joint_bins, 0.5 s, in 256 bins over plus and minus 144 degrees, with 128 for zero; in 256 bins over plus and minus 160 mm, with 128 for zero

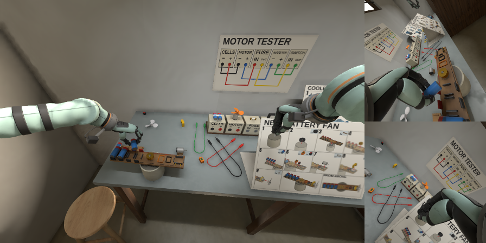R joints 61 77 -26 127 108 -113 95, 451 -254 1117, 0 0 -100, 100 1 0, 0, tips 12 35 104, 18 42 105, 3 41 105. L joints 85 84 -85 108 127 -47 -18, 481 239 989, 1 0 -100, -48 88 0, 16, tips 13 -26 104, 18 -54 105, 4 -55 105. Torso joints 259. Base. Camera 139 8 1396, 77 7 -64, 8 -100 -1

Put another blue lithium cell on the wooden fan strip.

128 128 128 128 128 128 128 2 128 128 128 128 128 128 128 128 128 124 123 134 121 144 111 106 4 128 128 128 128 128 128 128 128 128 128 128 128 128
